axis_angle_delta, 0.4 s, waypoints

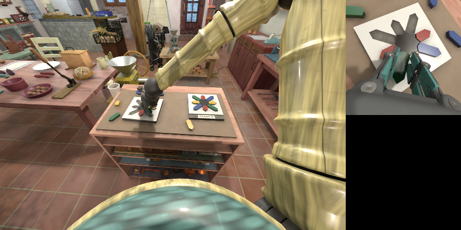R 684 62 84, 46 26 -85, 49 -87 -1, 28. Head -9 45. Camera 130 -13 553, 70 -11 -71, -15 -99 0

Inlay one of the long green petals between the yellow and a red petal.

position: 0.1 -0.2 -0.2; rotation: -0.17 0.16 -0.97 0.3; gripper: 0.0
